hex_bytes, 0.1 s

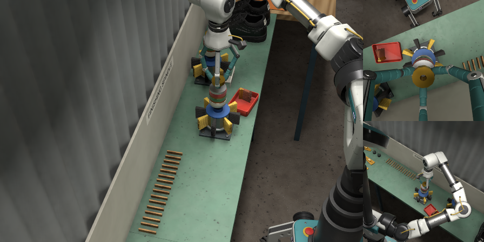R 77 973 1132, 1 100 1, -91 1 -41, 36, tips 0 -25 199, 21 13 199, -21 12 199. Camera 1195, -3 71 70, 100 4 0

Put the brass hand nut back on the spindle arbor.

8017FF826800800800E09800800800800800800800800800
